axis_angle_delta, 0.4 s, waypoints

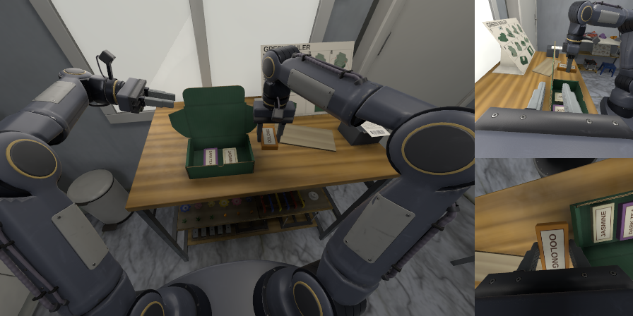R 461 -171 110, 0 0 -100, 15 99 0, 51. L 545 121 219, -2 -97 -24, -100 2 1, 30. Base. Camera 50 -11 486, 66 -9 -74, -14 -99 0

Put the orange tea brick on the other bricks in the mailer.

right position: 1.1 16.3 -1.1; rotation: 0.05 0.02 1.00 6.9; gripper: 4.8
left position: 0.0 0.1 0.0
base: 0.0 0.0 0.0
